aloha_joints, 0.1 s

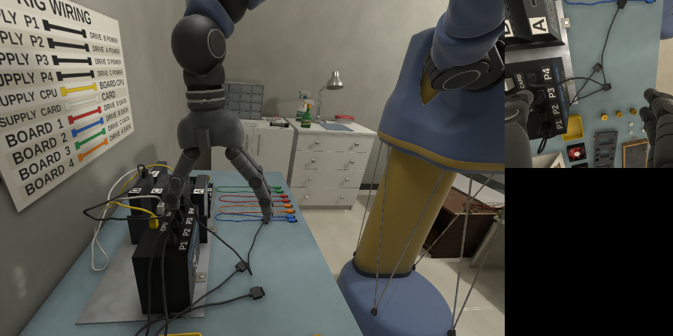R joints 133 34 111 91 49 37 59, 421 -922 992, 2 13 -99, 14 98 13, 152, tips 0 -94 176, 15 91 178, -15 90 178. Torso joints 684. Base. Camera 787 -901 1231, -91 9 -41, 7 100 7
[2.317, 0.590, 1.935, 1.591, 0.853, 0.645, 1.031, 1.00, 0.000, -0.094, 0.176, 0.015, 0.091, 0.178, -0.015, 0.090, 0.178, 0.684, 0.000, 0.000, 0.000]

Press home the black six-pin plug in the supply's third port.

[2.318, 0.596, 1.939, 1.590, 0.859, 0.651, 1.032, 0.96, 0.000, -0.088, 0.178, 0.015, 0.090, 0.178, -0.015, 0.090, 0.178, 0.684, 0.000, 0.000, 0.000]
